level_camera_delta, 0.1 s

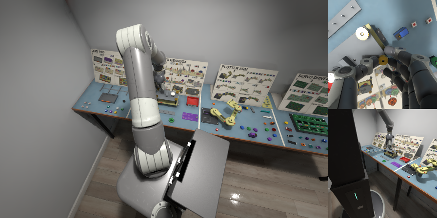R -43 757 723, -2 100 3, -66 -4 75, 21, tips 0 -21 175, 30 12 176, 0 23 178, -30 13 177. Base. Head -64 56. Camera 873, 0 83 56, 100 0 0

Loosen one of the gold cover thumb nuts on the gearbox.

R499500501499501500504t500497500i500504500m500503500r500504500 B500500500
